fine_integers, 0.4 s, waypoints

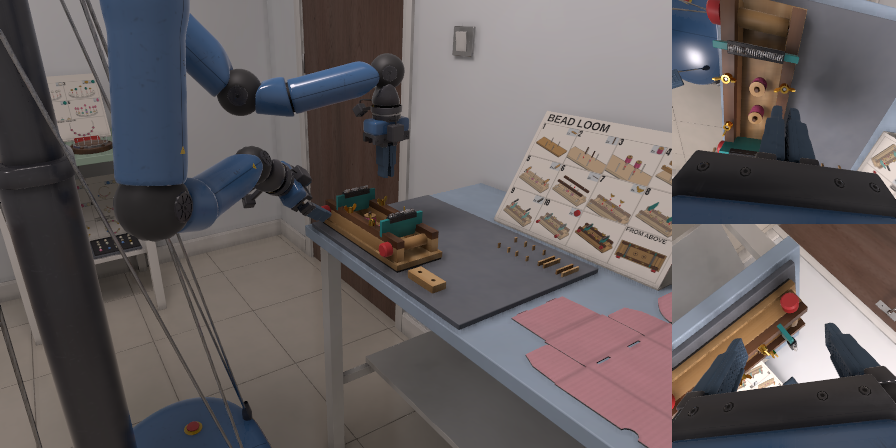R 407 16 115, 76 33 -56, 0 86 51, 94. L 576 -28 163, 0 0 -100, 100 -1 0, 7. Base. Camera -96 -960 515, 46 80 -39, 86 -51 -2
40732,1553,11514,2721,22138,6027,9365,57647,-2812,16266,22232,22115,-13,743,0,0,0

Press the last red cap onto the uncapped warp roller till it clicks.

39857,-2086,14949,2737,22119,5998,9365,57783,2780,18575,22206,22189,9,6903,0,0,0
